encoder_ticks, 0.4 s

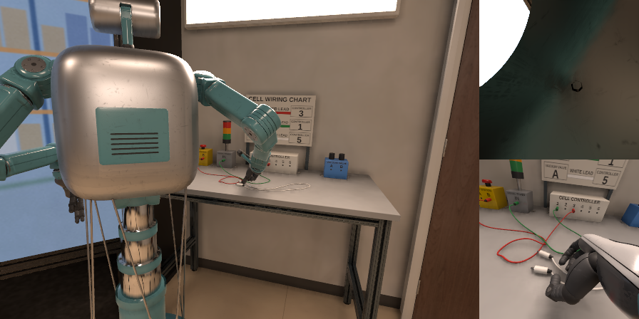R joints -66 18 37 118 66 -15 26, 154 -481 878, 46 33 -83, 58 -82 0, 12, tips 17 28 106, 17 66 107, 7 44 74. L joints -33 33 -20 140 17 -91 37, 94 195 843, -63 -8 -77, -78 6 63, 96, tips 15 12 123, 21 -106 124, 4 -106 125. Torso joints 394. Base. Camera -901 23 1228, 90 -40 -20, -40 -92 3
1293,2248,2472,3388,2798,1875,2343,12,17,28,106,17,66,107,7,44,74,1669,2421,1819,3642,2244,1009,2469,96,15,12,123,21,-106,124,4,-106,125,394,0,0,2048

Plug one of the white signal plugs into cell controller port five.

1290,2291,2469,3356,3051,1856,2066,12,17,27,106,17,66,107,7,43,73,1669,2421,1819,3644,2243,1007,2470,96,15,12,123,21,-106,124,4,-106,125,393,0,0,2048
